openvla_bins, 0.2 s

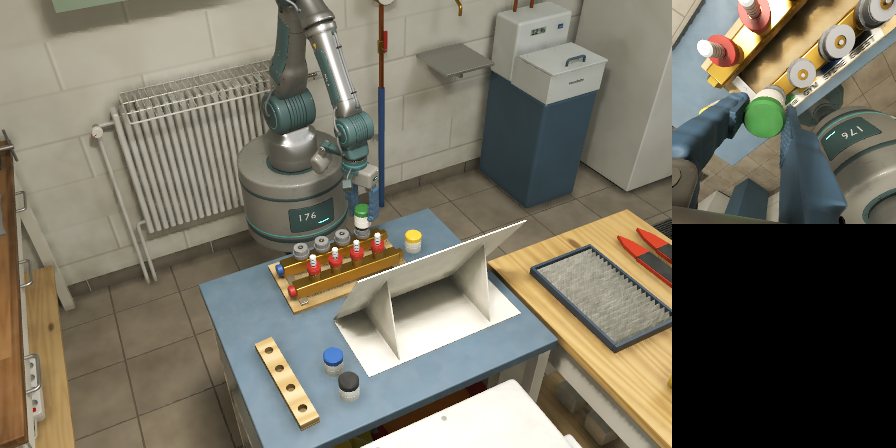R 53 -36 1601, 4 78 63, -83 -32 45, 43. Base. Camera 1973, -5 -78 -63

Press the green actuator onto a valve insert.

127 132 132 128 128 128 94 128 128 128
